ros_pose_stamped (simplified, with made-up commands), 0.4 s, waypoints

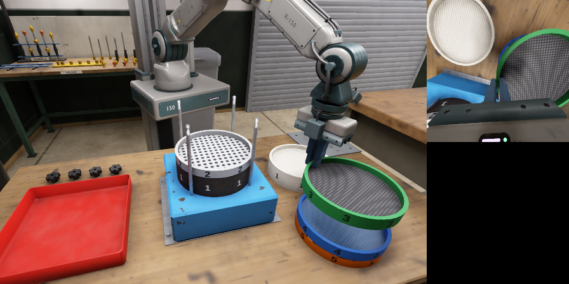R 700 62 152, -1 -1 -100, 100 5 -1, 7. Base. Camera 943 -386 461, -72 48 -50, 55 83 1
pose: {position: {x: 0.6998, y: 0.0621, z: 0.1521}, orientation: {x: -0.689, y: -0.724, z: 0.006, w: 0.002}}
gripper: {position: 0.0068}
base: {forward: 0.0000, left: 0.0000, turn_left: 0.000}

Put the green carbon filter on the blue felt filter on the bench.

pose: {position: {x: 0.7024, y: 0.0632, z: 0.0871}, orientation: {x: -0.671, y: -0.741, z: 0.003, w: -0.002}}
gripper: {position: 0.0004}
base: {forward: -0.0001, left: 0.0000, turn_left: 0.000}
